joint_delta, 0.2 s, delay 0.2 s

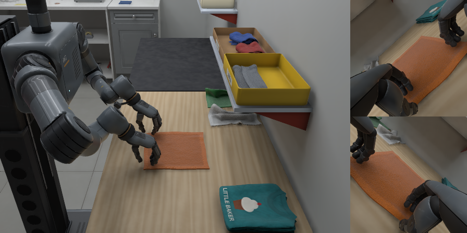R joints 56 71 -107 141 -1 -68 106, 384 -117 35, 2 0 -100, 99 12 2, 27, tips 17 25 124, 25 68 125, 6 68 125, -15 69 121. L joints 1 40 -56 135 -9 -80 58, 382 72 37, 0 0 -100, -99 16 0, 26, tips 17 -26 124, 25 -68 124, 6 -68 125, -15 -69 121. Torso joints 681. Base. Camera 477 -1061 782, 1 86 -51, 100 -1 0

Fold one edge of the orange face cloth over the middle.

R500507503510497498500502t500498500i500501500m500502500r500502500 L499502500509493495499503t500502500i500498500m500498500r500499500 B500500500
